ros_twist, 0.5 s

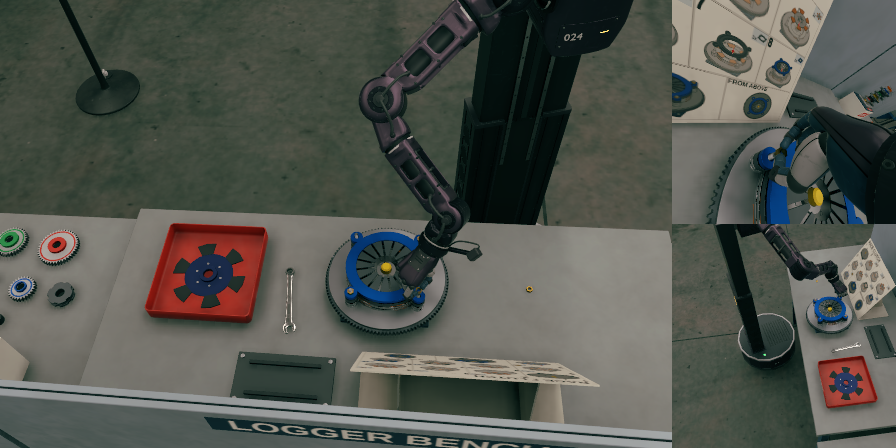R 421 -404 966, 0 0 -100, 50 -87 0, 4, tips 15 25 91, 16 47 92, 6 38 53, -9 35 47, -18 35 43. Base. Camera 1072 -592 2170, -58 3 -81, 16 98 -7

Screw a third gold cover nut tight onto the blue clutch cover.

twist: {linear: {x: 0.000, y: 0.000, z: -0.010}, angular: {x: 0.00, y: 0.00, z: 0.00}}
gripper: {position: 0.000}
thumb: {thumb_x: -0.002, thumb_y: -0.002, thumb_z: 0.002}
index: {index_x: 0.000, index_y: -0.002, index_z: -0.001}
middle: {middle_x: 0.000, middle_y: 0.000, middle_z: 0.000}
ring: {ring_x: -0.001, ring_y: 0.002, ring_z: 0.000}
little: {little_x: 0.000, little_y: 0.000, little_z: 0.000}
cmd_vel: {linear: {x: 0.000, y: 0.000}, angular: {z: 0.000}}
